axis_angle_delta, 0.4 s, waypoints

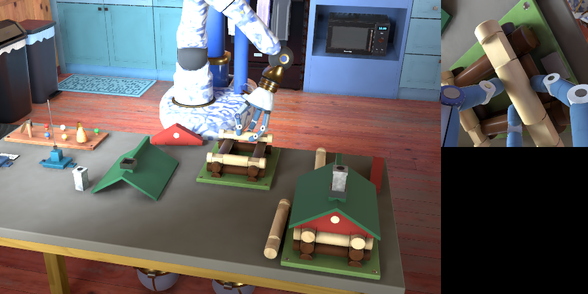R 326 236 74, 33 -34 -88, -34 83 -45, 34, tips 0 -22 146, 25 14 146, -21 12 146. Base. Camera 1694 444 710, -88 -19 -44, -21 98 0

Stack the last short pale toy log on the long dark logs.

position: -0.1 0.0 -0.9; gripper: 3.8; thumb: 0.0 -0.2 0.0; index: 0.2 0.1 0.0; middle: -0.2 0.1 0.0
base: 0.0 0.0 0.0
